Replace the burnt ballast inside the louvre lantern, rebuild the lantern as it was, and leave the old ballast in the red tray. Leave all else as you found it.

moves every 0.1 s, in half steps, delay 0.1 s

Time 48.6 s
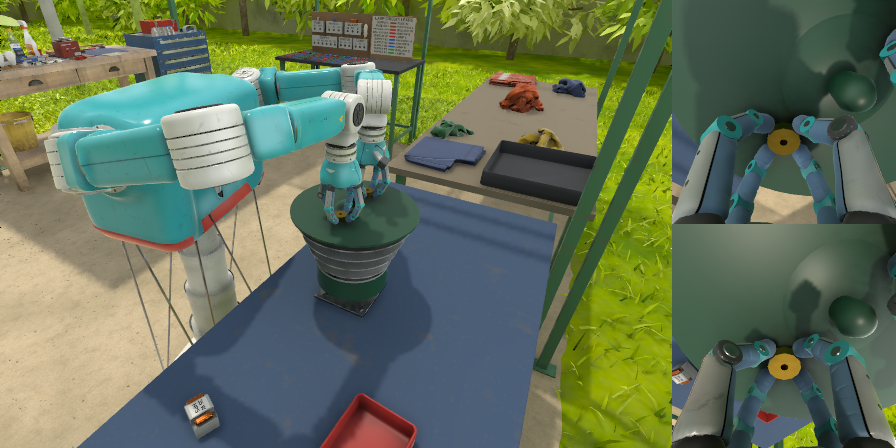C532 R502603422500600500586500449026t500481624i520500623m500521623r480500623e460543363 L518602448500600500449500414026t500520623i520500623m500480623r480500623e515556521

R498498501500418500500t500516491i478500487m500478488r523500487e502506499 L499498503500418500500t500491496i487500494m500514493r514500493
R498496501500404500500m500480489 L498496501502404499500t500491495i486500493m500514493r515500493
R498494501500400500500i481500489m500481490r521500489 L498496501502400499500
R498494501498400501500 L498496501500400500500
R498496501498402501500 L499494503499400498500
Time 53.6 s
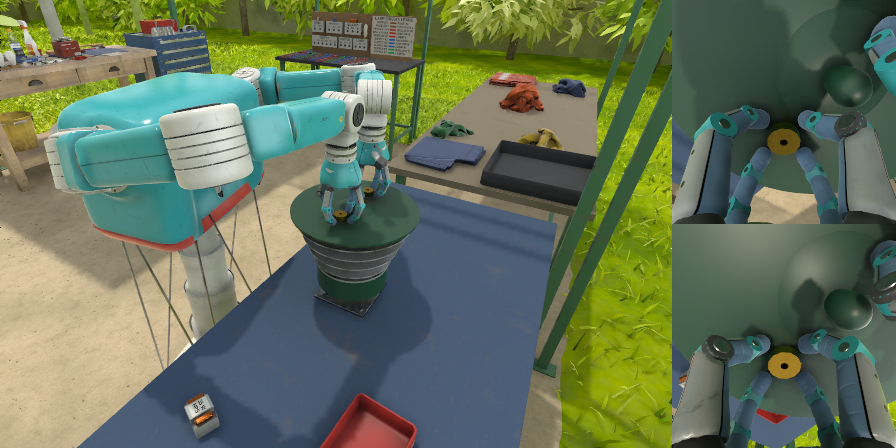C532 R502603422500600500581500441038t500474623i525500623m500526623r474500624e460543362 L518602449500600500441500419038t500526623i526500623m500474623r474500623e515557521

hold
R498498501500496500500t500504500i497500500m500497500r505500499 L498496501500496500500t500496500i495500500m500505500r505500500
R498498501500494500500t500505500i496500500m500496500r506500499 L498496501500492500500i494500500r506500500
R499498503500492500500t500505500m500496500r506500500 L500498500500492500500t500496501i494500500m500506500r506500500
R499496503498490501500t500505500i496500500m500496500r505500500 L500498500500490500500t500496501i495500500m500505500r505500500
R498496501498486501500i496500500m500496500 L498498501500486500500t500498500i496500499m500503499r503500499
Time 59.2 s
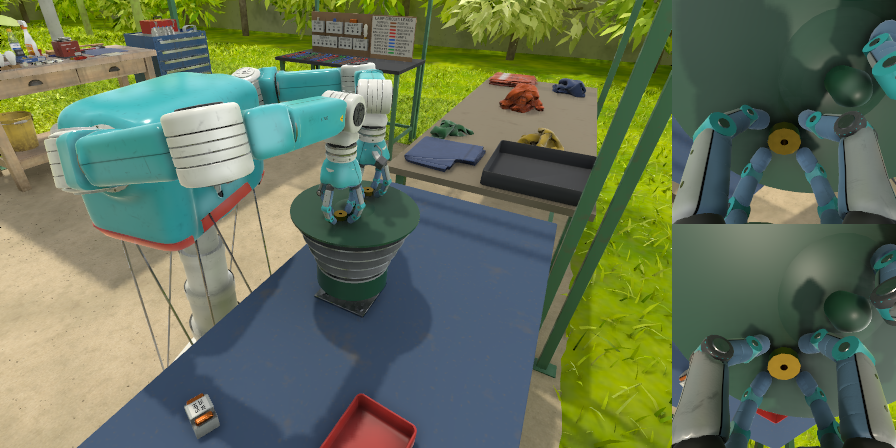C532 R502603422499600500581500441038t500474623i526500623m500526623r474500623e460543363 L519602448500600501441500419038t500526623i526500623m500474623r475500623e515557520

R499496503499496498500t500503500i496500500m500496500r503500500 L498496501498496501500t500495500i496500500m500504500r503500500
R498496501499494498500t500504500m500495500r504500500 L498496501500494500500i495500500r504500500
R498496501500490500500t500504500i496500500m500495500r504500500 L498498501500492500500t500494500i495500500m500505500
R498496501500488500500t500504500i495500500m500495500r504500500 L498498501500490500500t500495500i495500500m500505500r504500500
R498498501500486500500t500504500m500496500r504500500 L498498501500486500500i496500500m500504500r504500500
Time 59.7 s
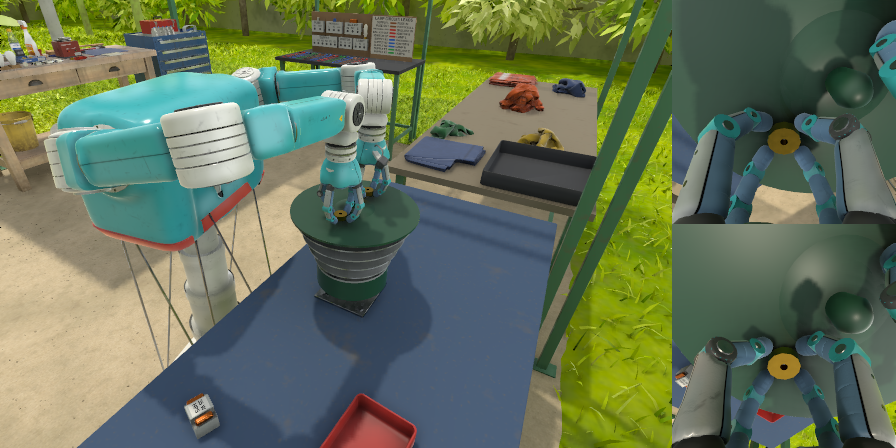C532 R502603422500600500583500445030t500478623i523500623m500522623r478500623e460543363 L518602448500600500444500417030t500521623i522500623m500478623r478500623e515557520

R498498501500478500500t500501499i497500499m500496498r503500499 L498496501500476500500i498500500m500501500r501500500
R498496501500448500500t500506497i490500495m500488494r510500495 L498496501500448500500t500494497i492500497m500507497r507500497
R498498501500418500500t500512493i482500490m500480489r519500490 L498498501499418498500t500489495i485500493m500514493r513500494
R496498501500404500500t500515492i479500488m500478487r521500488e501510497 L499498503501404497500t500490495i486500493
R496496501498400501500t500514493i480500489m500479489r519500490 L499496503502400499500i488500494
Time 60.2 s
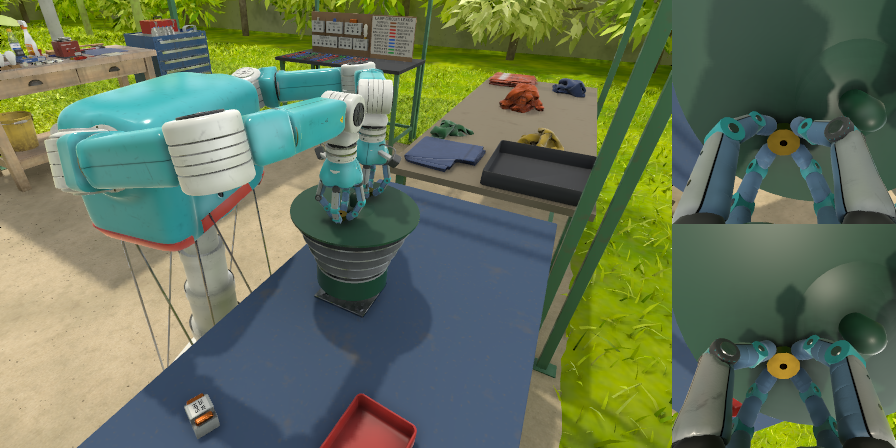C532 R502603422500600500598500482022t500482622i518500622m500517622r482500621e461545362 L518602448500600500482500402022t500517623i517500623m500482622r482500622e515556521

R496496501498400501500 L498496501500400500500
R496496501498400501500 L496496501500400500500t500490495i486500493m500515493r513500494
R498496501498400501500 L496496501500400500500t500491496i488500494m500513494r511500495
R498496501498400501500e502508499 L496496501502400499500t500491495i487500493
R498496501500402500500 L496496501502400499500
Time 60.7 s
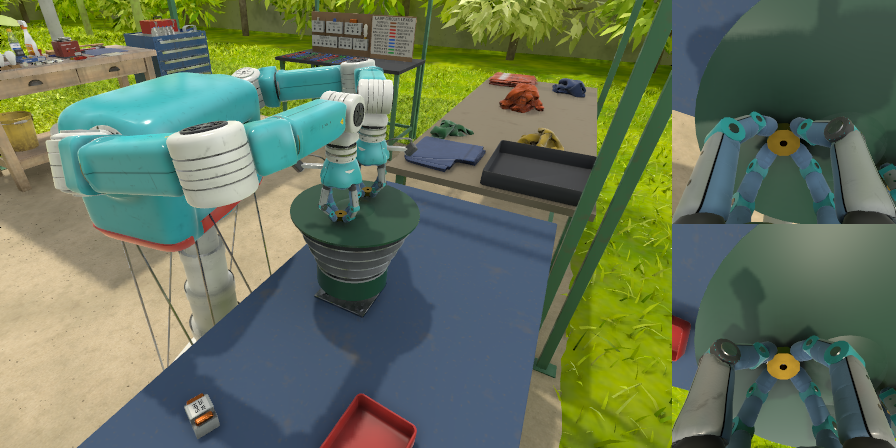C532 R502603422500600500572500569021t500482621i517500621m500516622r483500621e461549362 L519602448500600500569500427021t500517623i517500622m500482622r483500622e514555521

R498496501500400500500 L496496501500400500500t500490495m500514493r512500494
R498496501498400501500 L496496501500402500500t500488494i483500491m500517491r516500492
R498496501498400501500 L496496501502400499500t500486493i481500489m500520489r518500490
R498496501500402500500e499504498 L498496501502400499500t500485492i479500488m500521488r519500489
R498496501500402500500 L498494501500400500500e497484499
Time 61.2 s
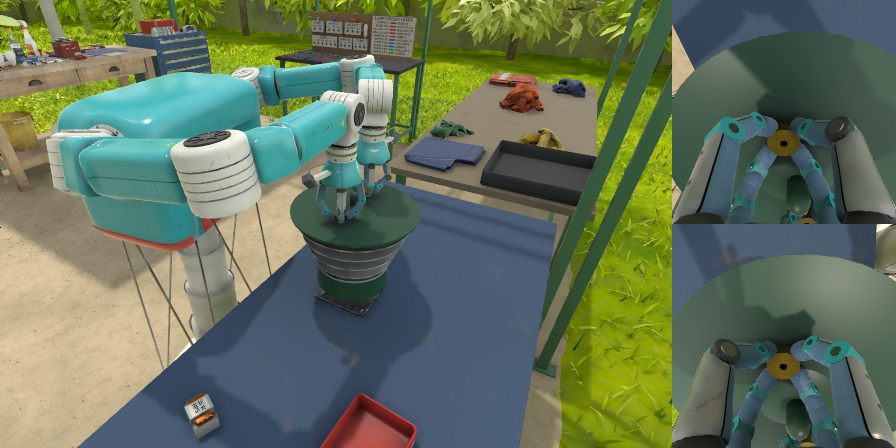C532 R502603422499600500487500599021t500482621i517500621m500516622r483500621e462552361 L519602449500600500599500513021t500517622i517500622m500483622r483500622e514552521

R498496501498400501500 L498494501500400500500t500488494i483500491m500517491r516500492
R498496501498398501500 L498496501499400498500t500490495i486500493m500514493r512500494
R498496501500400500500 L498496501499402498500
R498496501500408500500 L498494501500408500500
R498496501499444498500 L498494501500442500500
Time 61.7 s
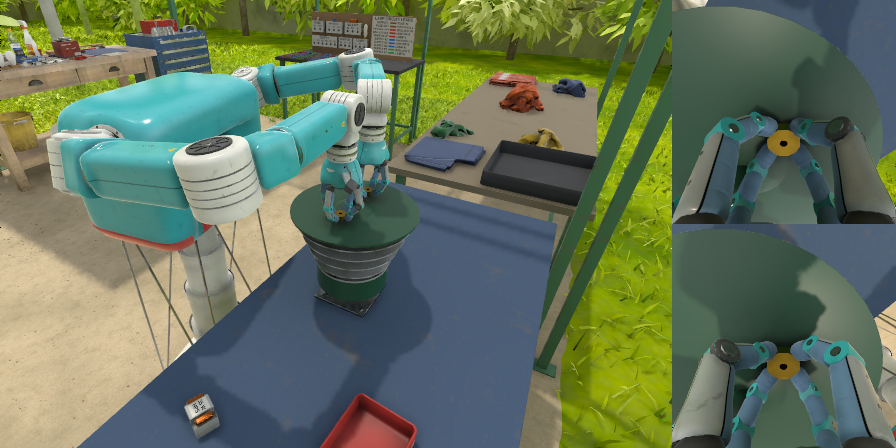C532 R502603422499600500412499548021t500482621i517500621m500516622r483500621e462554361 L518602449500600499548500588021t500517622i517500622m500482622r483500621e514549521

R498496501499480498500 L498496501500478500500
R498496501500496500500
Ri481499490r519499490
Ri481499490r519499490
Rt500510495i485499493m500484492r514499493 Lt500492497i489500495m500511495r510500496
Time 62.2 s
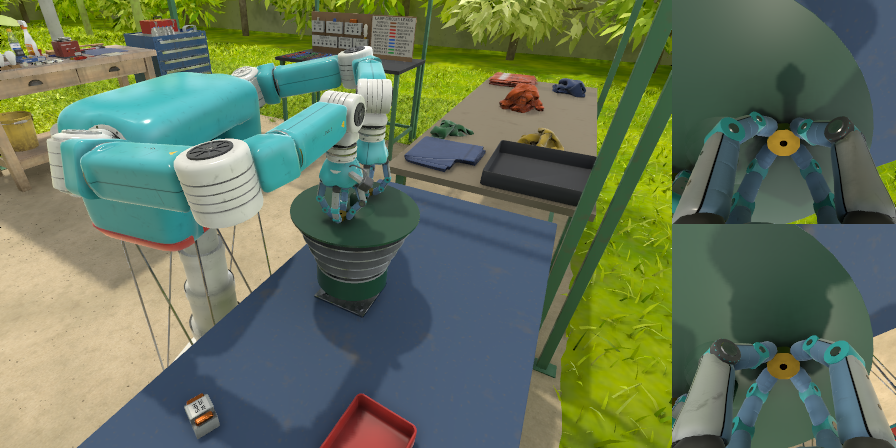C532 R502603422499600500403499524021t500482621i517500621m500516622r483500621e462555361 L518602449500600499524501597021t500517622i517500622m500482622r483500621e513548521

R498496501500504500500t500504499i495500498m500494498r505500498 L498496501500504500500t500497499i496500499m500504499r503500499
R498496501500510500500t500499500i501500500m500501500r499500500 L498496501500510500500t500501500i501500500m500499500r499500500
R498496501499518498500t500498500i502500500m500502500r498500500 L498496501500518500500t500502500i502500500m500498500r498500500
R498498501499528498500t500497500i503500500m500503500r497500500 L498496501500530500500t500503499i503500499m500497499r497500499
R498498501500558500500t500497500m500503500r497500500e497490499 L498498501500558500500t500504500i504500500m500496500r496500500
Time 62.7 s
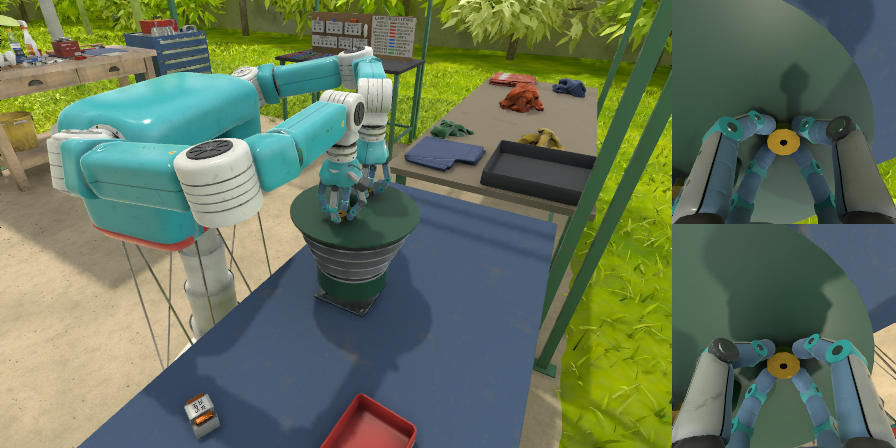C532 R502603422500600500406500534026t500480622i520500622m500519623r481500622e462554361 L518602449500600499534501594025t500519623i519500623m500480623r481500622e513548521

R498498501500588500500 L498498501500588500500t500506500i505500500m500495500r495500501
R500496500500602500500i502500500m500504500r498500500 L498498501500600500500i505500501m500496501
R498496501502606499500t500498500i503500500m500504500r497500500 L498498501500604500500r497500501
R498498501502604499500t500498501i504500501r497500501e497490499 L498496501500604500500m500498501
R498498501500604500500t500498501m500503500r497500501 L497496499498604501500t500501500
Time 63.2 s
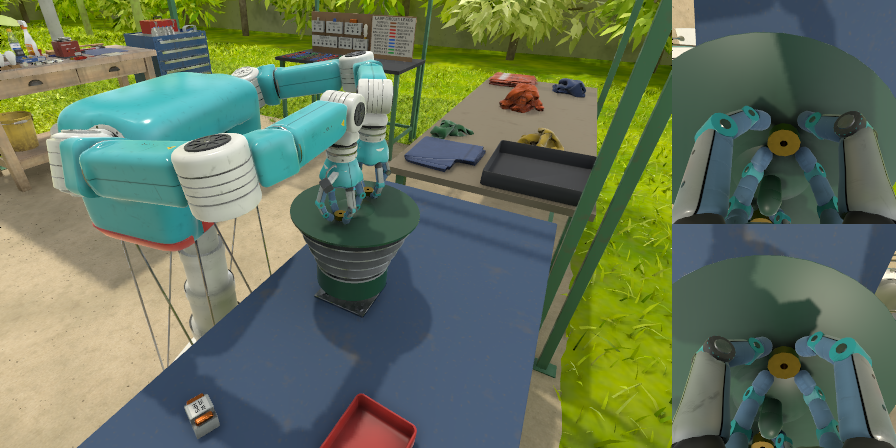C532 R502603422499600500464499593034t500476622i523500622m500524623r477500622e462553361 L519602449500600500593500537036t500525623i525500623m500475623r476500623e514551521

R498496501500604500500t500498501 L498498501498606501500i501500500m500499500
R499496503499602498500e499488503 L498498501500604500500
R498498501499604498500i501500500 L498496501500604500500
R496498501502606499500e496484499 L498496501500604500500r499500500
R498496501502604499500 L498498501500604500500
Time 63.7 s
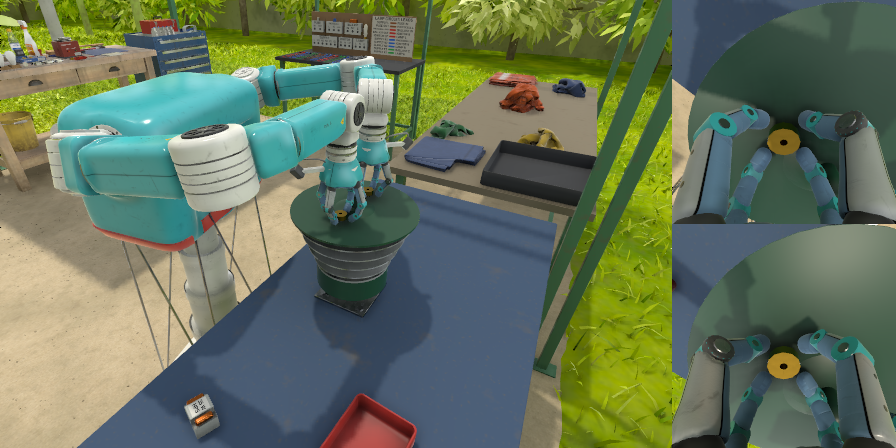C532 R502603422500600500558500582038t500474623i525500623m500526623r475500623e461549362 L519602448499600500582501442038t500526623i526500623m500474623r475500623e514553521

R498496501500604500500 L498498501498604501500
R498498501500604500500 L498498501498604501500
R498498501502596499500e496484499 L498498501500598500500
R498496501502560499500 L498496501500562500500
R498496501499522498500
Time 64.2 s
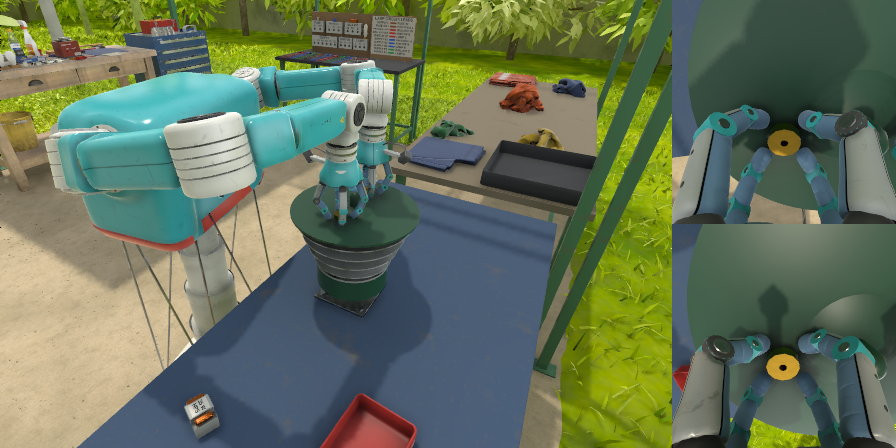C532 R502603422500600500600500504038t500474623i526500623m500526623r475500623e461545362 L519602448500600501503501400038t500526623i526500623m500474623r474500623e515555520

hold
hold
R498496501500496500500t500505500i496500500m500497500r503500500 L496498501500496500500t500497500i496500500m500504500r503500500
R497496499500492500500m500496500r504500500 L496496501500494500500t500496500i495500500m500505500r504500500
R497498499500490500500t500505499i495500500 L498496501500492500500t500496500i495500500m500505500
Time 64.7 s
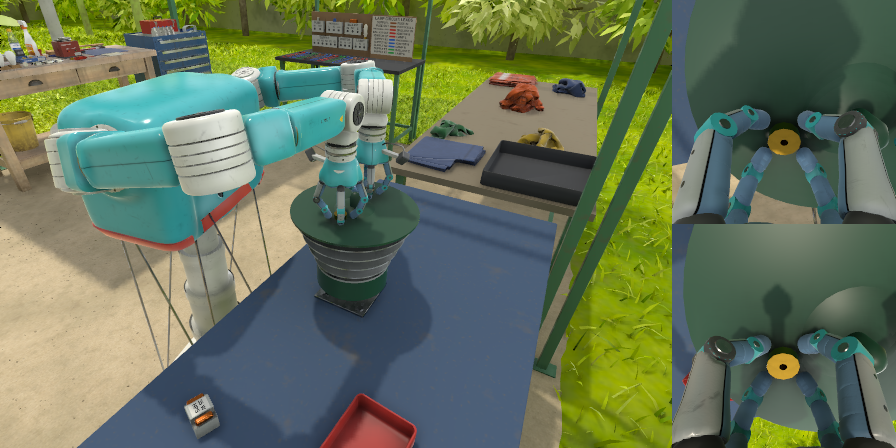C532 R502603422500600500600500501035t500477623i524500623m500525623r476500623e461544362 L518602449500600500501500400035t500524623i524500623m500476623r475500623e515555521

R498498501500490500500t500504500i495500500m500496500r504500500 L498498501499490498500t500496500i495500500m500505500r504500500
R498498501500486500500t500503500i495500500m500496500r504500500 L498498501499486498500t500496500i496500500m500504500r504500500
R498496501500476500500i497500500m500496500r504500500 L498496501500476500500r504500500
R498496501500446500500t500502499i497500499m500498499r502500499 L498496501500446500500t500497498i493500497m500506497r505500498
R500498500498414501500t500508496i489500494m500490495r511500495 L498498501500414500500t500493496i488500494m500512494r510500495
